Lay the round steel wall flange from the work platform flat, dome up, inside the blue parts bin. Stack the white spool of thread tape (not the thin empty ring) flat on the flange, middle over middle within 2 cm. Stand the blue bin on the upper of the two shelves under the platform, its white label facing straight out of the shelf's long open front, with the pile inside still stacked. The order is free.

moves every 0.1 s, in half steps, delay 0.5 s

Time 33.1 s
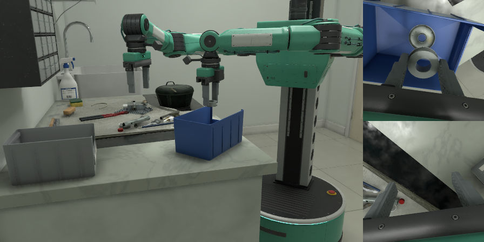C516 R463547523500600500460500408086e492513610 L525563524500600500561500579046e618507518

L504596498
L502584500
L502560502
L504538502
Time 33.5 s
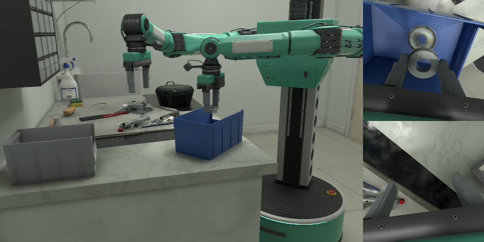C516 R463547523500600500460500408086e492513610 L526571524500600500561500579046e619510517

L502526502
L502522502
L502512502
hold
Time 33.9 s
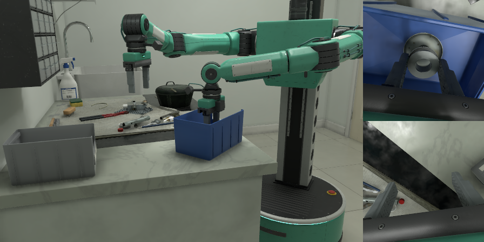C516 R463548523500600500460500408086e492513610 L526591523500600500561500579046e618522518

hold
L504496500
hold
L502496500
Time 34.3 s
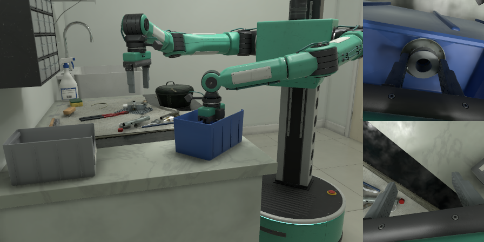C516 R463547523500600500460500408086e492513610 L526597523500600500561500579046e618526518

L502490500
L504490500
L506494498
hold
L504500500
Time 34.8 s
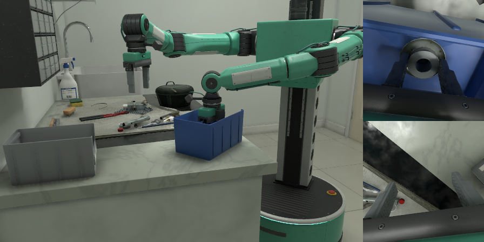C516 R463547523500600500460500408086e492513610 L526597523500600500561500579046e618526518

L502502500
L502504500
L504504502
hold
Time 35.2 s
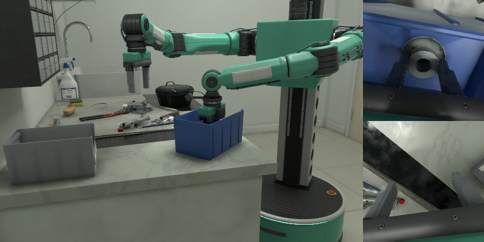C516 R463547523500600500460500408086e492513610 L526596523500600500561500579046e618525518

L502498500
hold
hold
hold
